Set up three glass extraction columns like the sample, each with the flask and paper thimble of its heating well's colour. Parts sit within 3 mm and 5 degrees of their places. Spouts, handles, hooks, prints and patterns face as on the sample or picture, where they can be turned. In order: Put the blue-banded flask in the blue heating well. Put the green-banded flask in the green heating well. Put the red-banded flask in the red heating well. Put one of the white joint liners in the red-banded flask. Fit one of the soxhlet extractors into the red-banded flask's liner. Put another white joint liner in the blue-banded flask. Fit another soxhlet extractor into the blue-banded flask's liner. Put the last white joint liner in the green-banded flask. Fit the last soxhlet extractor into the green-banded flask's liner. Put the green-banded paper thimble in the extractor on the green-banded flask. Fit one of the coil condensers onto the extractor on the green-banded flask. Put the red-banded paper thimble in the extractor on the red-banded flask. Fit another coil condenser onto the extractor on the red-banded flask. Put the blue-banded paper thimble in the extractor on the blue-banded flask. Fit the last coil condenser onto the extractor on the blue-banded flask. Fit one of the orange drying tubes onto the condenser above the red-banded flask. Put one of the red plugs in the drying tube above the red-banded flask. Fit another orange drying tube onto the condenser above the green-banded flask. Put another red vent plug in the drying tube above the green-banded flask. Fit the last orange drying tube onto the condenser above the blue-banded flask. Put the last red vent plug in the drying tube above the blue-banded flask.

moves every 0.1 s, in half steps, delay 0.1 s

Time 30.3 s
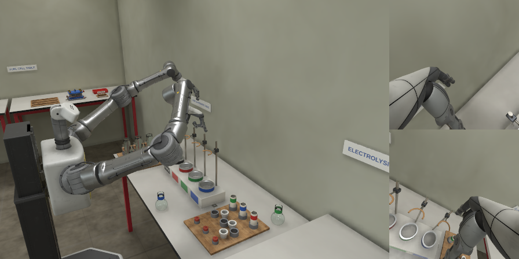C520 R496633599500600500595500531072t509490633i517611635m506547582r489543573e468618512 L487622718500600500405500470104t509510633i526388635m506387635r489457571e387607683

Re486468489
Re478454485
Re476454486
Re474454490
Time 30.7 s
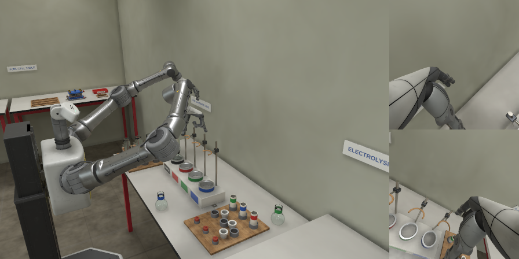C520 R496633599500600500595500531073t509490633i517611635m507547581r489543572e463609509 L487622718500600500405500470104t509510633i526388635m506387635r489457571e386607683

Re474456494
Re473456496
Re472456498
Re476462499
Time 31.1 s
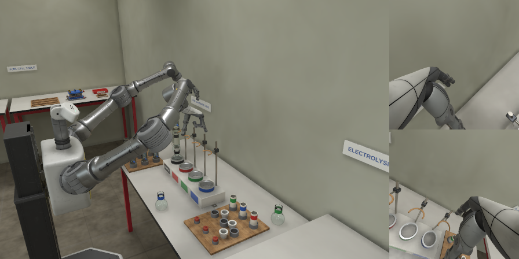C520 R496633599500600500595500531073t509490633i517611635m507547581r489543572e458601507 L487622718500600500405500470104t509510633i526388635m506387635r489457571e387607683

hold
hold
hold
hold
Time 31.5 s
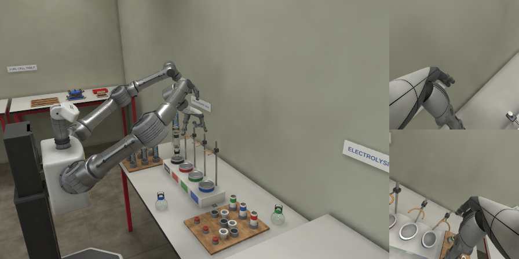C520 R496633599500600500595500531073t509490633i517611635m507547581r489543572e455596506 L487622718500600500405500470104t509510633i526388635m506387635r489457571e386607683

hold
L494490490498502499500t501495501i500504501m500503500
L491478478t501492501i500507501m500507500
L488460461495504497500t502490500i500509500m500509500
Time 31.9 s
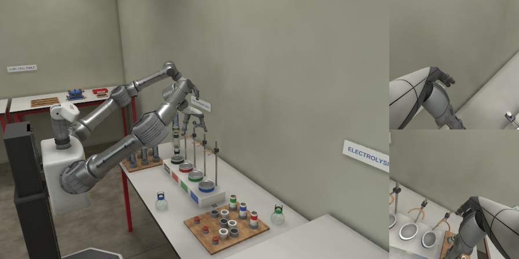C520 R496633599500600500595500531073t509490633i517611635m507547581r489543572e455596506 L487621717500600500404500471101t509507634i526390636m506389635r489457571e386606683

L484444446490508497500t502490500i500510500m500510500e501474474
L480434431490510497500t502490500i500510500m500510500e499464471
L478430421488510497500t501495500i500504500m500505500
L477434414486512498500t501496500i500503500m500505500
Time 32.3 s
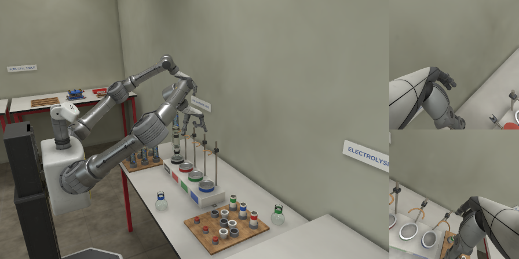C520 R496633599500600500595500531073t509490633i517611635m507547581r489543572e455596506 L484609704502600493403500476075t511494634i526404636m506402635r489457571e384600680

L475448408484514497500i500503500m500505500
L474472403484514497500
L469496403483514498500t500496500i500501500m500501500
L471526404483514498500t501488500i500503500m500504500r500500497e459510543
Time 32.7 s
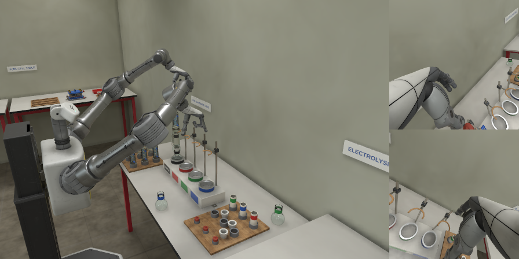C520 R496633599500600500595500531073t509490633i517611635m507547581r489543572e455596506 L479600683503598482401501486068t512491634i526407636m506407635r489457571e378595681

L473550409483514498500t500501500i500501500m501500500r500500499e460518545
L472564415482512500500t499504500r500500501
L474574421484512501500t499506500m500498500
L477578427487510500500
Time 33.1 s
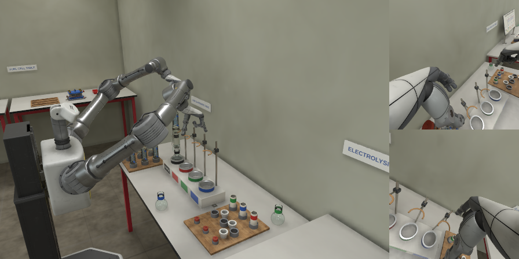C520 R496633599500600500595500531073t509490633i517611635m507547581r489543572e455596506 L473611663501596471400500495066t512490634i526408636m507408635r489457571e368598691

L477580429487510500500
L477582427485510499500e489532528
L479582428487510500500e496530522
L477582427487510500500e502532519
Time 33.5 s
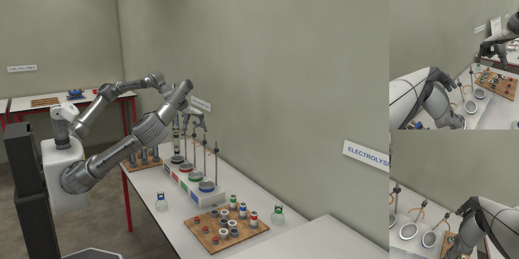C520 R496633599500600500595500531073t509490633i517611635m507547581r489543572e455596506 L469628647499593462400500503067t512491634i526408636m507407635r489457572e364604698

L477580427486510502500e506532514
L478580425486510502500e512532512
L479578423486510502500e518532509
L477576423486510502500e522532506
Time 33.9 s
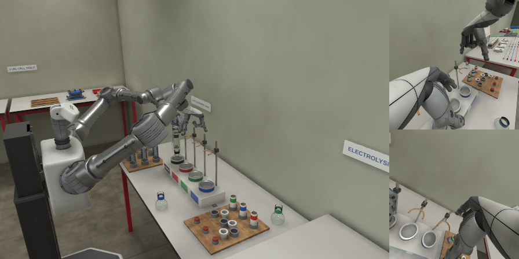C520 R496632599500600500595500531073t509490633i517611635m507547581r489543572e455596506 L464645631495589454401500510067t512491634i526408636m507407635r489457572e364610701

L476574422486510502500e525534503
L476574422486510502500e531534500
L476572420486510502500e538536496
L478572421486510502500e541540493
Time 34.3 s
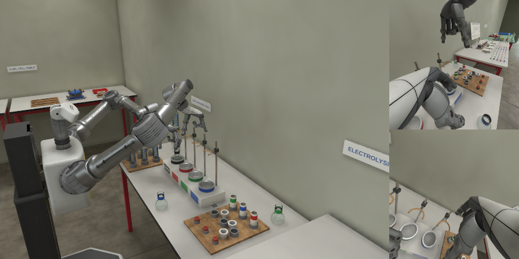C520 R496633599500600500595500531073t509490633i517611635m507547581r489543572e455596506 L459662613490584446402500518067t512491634i526408636m507407635r489457572e369616702

L478574421486510502500e545544490
L477574423486510502500
L477576424488510503500
L478582430488510503500
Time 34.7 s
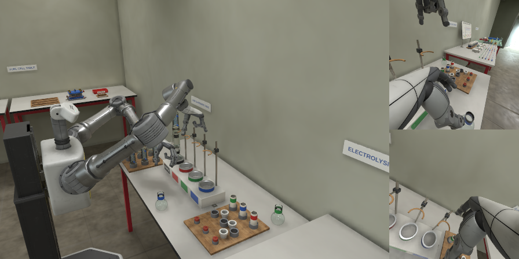C520 R496633599500600500595500531073t509490633i517611635m507547581r489543572e455596506 L455678596484578439403500526067t512491634i526408636m507407635r489457572e378625700

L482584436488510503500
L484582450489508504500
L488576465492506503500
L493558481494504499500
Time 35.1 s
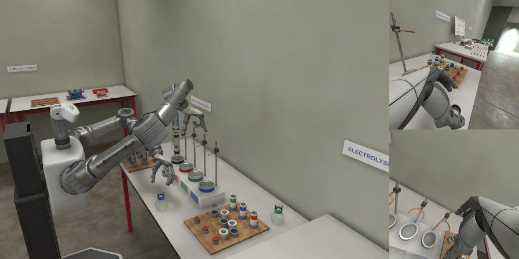C520 R496633599500600500595500531073t509490633i517611635m507547581r489543572e455596506 L451696583477572435405499533067t512491634i526408636m507407635r489457572e388645697

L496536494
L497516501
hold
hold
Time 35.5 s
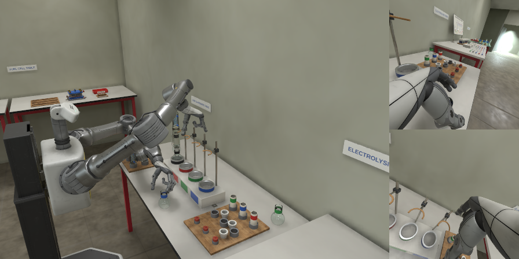C520 R496633599500600500595500531073t509490633i517611635m507547581r489543572e455596506 L451703581476571433406500534067t512491634i526408636m507407635r489457572e389655697

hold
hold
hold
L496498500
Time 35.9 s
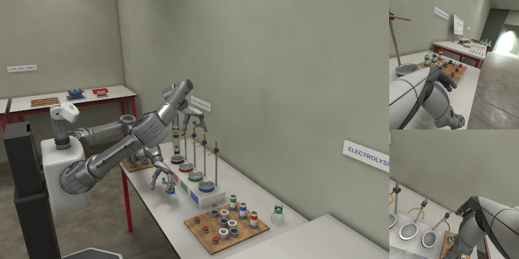C520 R496633599500600500595500531073t509490633i517611635m507547581r489543572e455596506 L451703581477571433406500534067t512491634i526408636m507407635r489457572e389655697

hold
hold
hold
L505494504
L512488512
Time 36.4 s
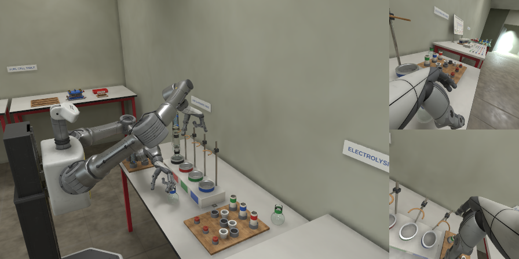C520 R496633599500600500595500531073t509490633i517611635m507547581r489543572e455596506 L450703581477571433406500534067t512491634i526408636m507407635r489457572e389655697

L525482527e504432491
L536476540e505406485
L546474547e503416484
L548482548
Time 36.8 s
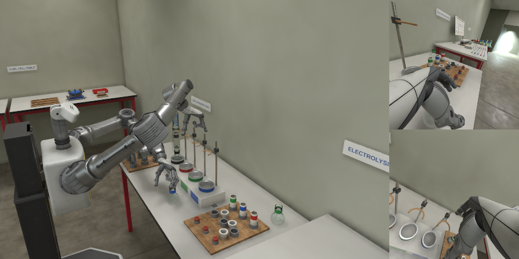C520 R496633599500600500595500531073t509490633i517611635m507547581r489543572e455596506 L456699587476571433406500534067t512491634i526408636m507407635r489457572e389643696

L535500537
L521518526
L509524513
L501522503
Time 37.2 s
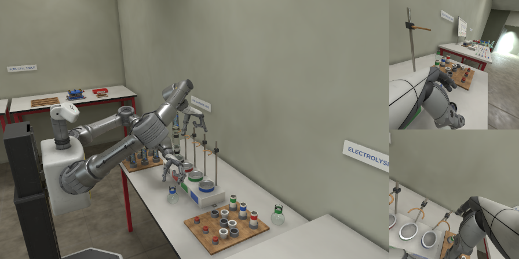C520 R496633599500600500595500531073t509490633i517611635m507547581r489543572e455596506 L465699595476571433406500534067t512491634i526408636m507407635r489457572e389642696

hold
L496502498
hold
hold
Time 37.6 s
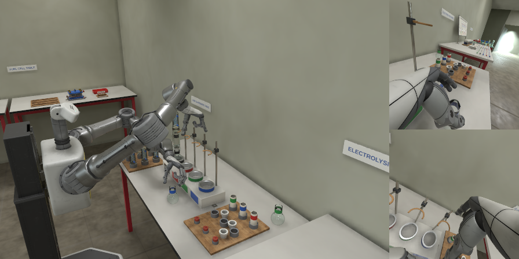C520 R496633599500600500595500531073t509490633i517611635m507547581r489543572e455596506 L465702596476571433406500534067t512491634i526408636m507407635r489457572e390644696

L498512499t500499500m500502500
L498526499t501495500i500504500m500505500
L498534499t501492500i500507500m500508500e510520494
L498534499t502490500i500510500m500510500
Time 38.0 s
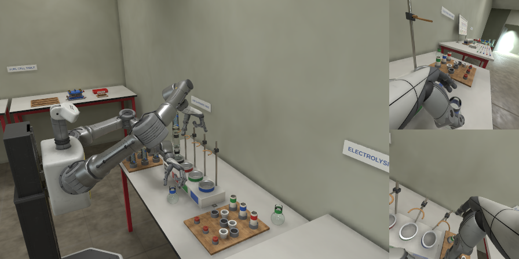C520 R496633599500600500595500531073t509490633i517611635m507547581r489543572e455596506 L465706596476571434406500534061t512488634i526410636m507410635r489457572e390646696

L498526499t502490500i500510500m500511500
L497518501t502490500i500511500m500511500
Lt502491500i500511500m500511500
L496500498t502491500i500507500m500505500
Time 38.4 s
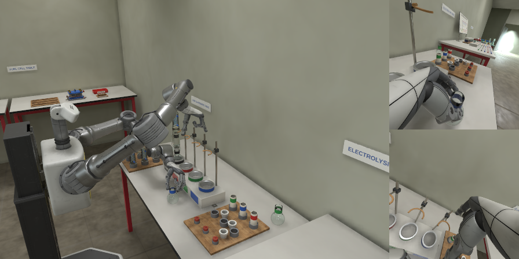C520 R496633599500600500595500531073t509490633i517611635m507547581r489543572e455596506 L465712596476571433406500534035t514475634i526423636m507424635r489457572e391648695

Lt501496500i500507499m500505500
Lt500497499i499504499m500502499r500500499
Lt501490497i499507498m500506498r500500497
Lt502482495i499509498m500508497
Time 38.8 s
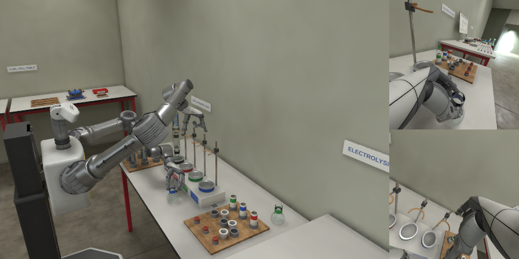C520 R496633599500600500595500531073t509490633i517611635m507547581r489543572e455596506 L465712596476571433406500534030t514474634i526428636m507428636r489457571e391648695

Lt502481495i499509497m500508497r500500497
Lt502480495i499511497m500509497r500500497
Lt502481495r500500497
Lt502481495r500500497
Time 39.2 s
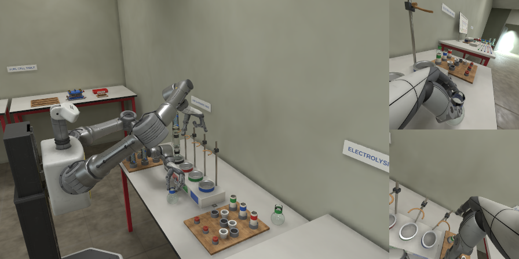C520 R496633599500600500595500531073t509490633i517611635m507547581r489543572e455596506 L465712596476571433406500534028t515473634i526429636m507429635r489456567e391648695

R498498499t501504501i500498501 L498496499t502481495m499509497r500499497
R504504495502502501500t501507501i499495501 L498486499t502481495r500499497
R516510490504506502500t501509500i499492500 L496472498499498502500t502480495r500499497
R532520480506510501500t502510500i500491500 L499450497500492500500t502480495
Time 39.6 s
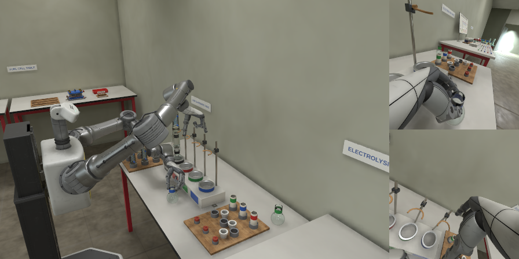C520 R497634599499600501596500530065t510496634i516606636m507547581r489543572e455596506 L465710596476571433406500533028t515473634i527429635m507429635r489456563e391648695

R545530471511514501500t501510500i500490500 L501432498502486501500t502480495r500499498
R550536466513516502500t500501500i500499500 L501434494502480501500t502480495e489448499
R550534466513516502500t500511500i500489500m500500498r500500498 L503444490500478500500t502480495r500498499
R552536470513516502500t500501500i500500499m500500499r500500499 L504452491498474499500t502480495
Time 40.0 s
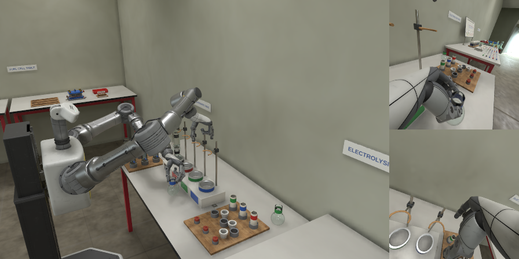C520 R507640593498600509598500519052t511504634i516598636m507547580r489543572e457601501 L466697595484572432403499522028t515473634i527429635m507429635r489454561e389636695

R561542465513520502500t500503500i500498500e510528478 L508454493498470499500t502480495
R569546458515522501500t500509500i500491500e509528478 L512458493498466499500t502480495
R571548454518522500500t501522498i501477498m500500497r500501497 L514466494498464499500t502480495
R574550453518524500500t500499500i500501500m500500501r500500501 L516474494498462499500t502480495
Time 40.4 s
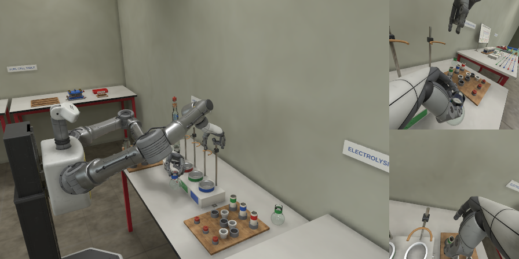C520 R522650585499598520600500505037t512514634i516587636m507547579r489543571e459607495 L470688593501571430400500499028t515473634i527429636m507429635r489453560e388647698

R573550455516524499500 L519480498500462500500t502480495
R573550455517524497500t498488500 L521488499500464500500t502480495
R572548457518524495500 L521492499500464500500t502480495
R570550456516524494500e510522498 L521496499500464500500t502480495e529512472
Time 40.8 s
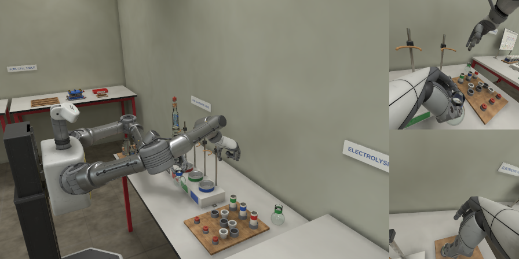C520 R539661575504595532599501487043t512510634i516592636m507547580r489543572e461615490 L475684593520571433404500471028t515473634i527429636m507429635r489453560e391654695

R569550458516522494500e512532497 L521496499500464500500t502480495e532508466
R569550458518522495500 L523496498500464500500t502480495e536504462
R570554456519524493500 L524496496500464500500t502480495
R569552458517524493500 L527494495500464500500t502480495
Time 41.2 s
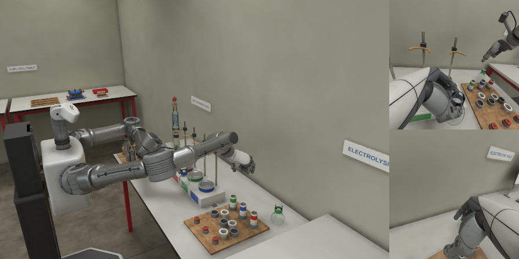C520 R555673566512590543595501470044t512509634i516592636m507547580r489543572e464622488 L482683593538571441416500446028t515473634i527429636m507429635r489453560e398656688

R568548460515524492500 L531492500500464500500t502480495
R568548460516524490500 L536492504500464500500t502480495
R571548459516524490500 L542494509503464499500t502480495e536488448
R572546457516524490500 L550496515503462499500t502480495
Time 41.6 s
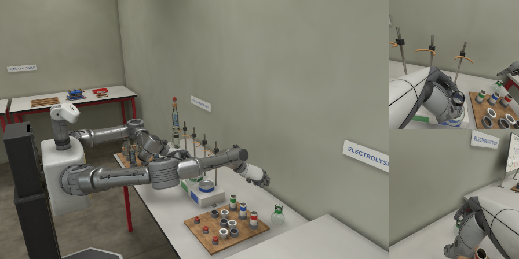C520 R571684557525583550589501454044t512509634i516592636m507547580r489543572e467631490 L490682594553571453434499425028t515473634i527429636m507429635r489453560e406656678

R570548461517526488500 L558498523500462500500t502480495
R567550463515526487500 L562504528500464500500t502480495
R554548471512522488500 L556510527500468500500t502480495e524502450
R537546478510518489500 L542514523501474498500t502480495
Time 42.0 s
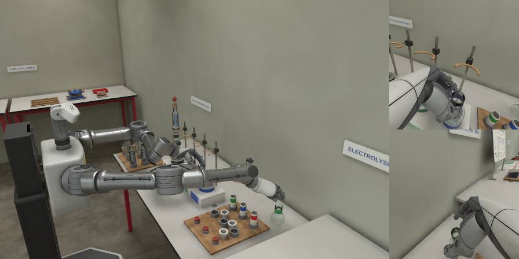C520 R588696548540575553579501439044t512509634i516592636m507547580r489543572e471641495 L504682600563571469457499410028t515473634i527429636m507429635r489453560e412655667

R518534491506512492500 L522516515501484498500t502480495
R504522502 L508518506500492500500t503480495
R496508503 L501510503
L497502501
